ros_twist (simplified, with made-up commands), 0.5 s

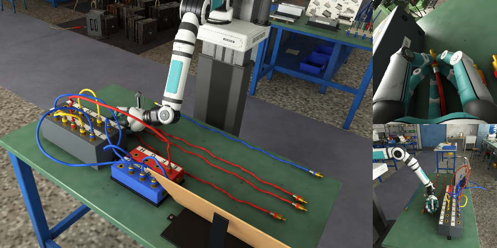R 687 -78 35, 27 -89 -37, -11 36 -93, 15, tips 0 -19 143, 17 -5 146, 9 12 144, -8 9 145, -12 -5 146. Base. Camera 1442 744 798, -70 -44 -57, -57 82 6

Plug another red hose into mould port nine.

twist: {linear: {x: 0.000, y: 0.000, z: 0.025}, angular: {x: 0.30, y: -0.10, z: -0.02}}
gripper: {position: 0.000}
thumb: {thumb_x: 0.000, thumb_y: 0.000, thumb_z: 0.000}
index: {index_x: 0.000, index_y: 0.000, index_z: 0.000}
middle: {middle_x: 0.000, middle_y: 0.000, middle_z: 0.000}
ring: {ring_x: 0.000, ring_y: 0.000, ring_z: 0.000}
little: {little_x: 0.002, little_y: 0.001, little_z: -0.003}
cmd_vel: {linear: {x: 0.000, y: 0.000}, angular: {z: 0.000}}
